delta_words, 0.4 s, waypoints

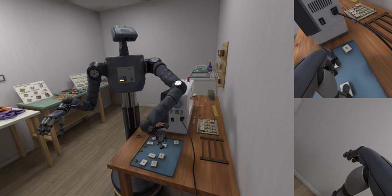R -529 377 674, -5 85 -53, -7 -53 -85, 96, tips 15 -12 123, 21 106 124, 4 106 125, -13 107 122, -28 104 102. L 76 552 752, 27 96 -9, -37 1 -93, 32, tips 15 -15 109, 16 -80 109, 6 -44 74, -10 -41 66, -21 -39 59. Base. Camera 644, -2 30 95, 100 7 0

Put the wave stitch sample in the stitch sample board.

R right 0t500500500i500500500m500500500r500500500l500500500 L left 25 down 62 near 3 tipnear 1 tipright 1 close 1i500499501m500500500l500500500 B500500500
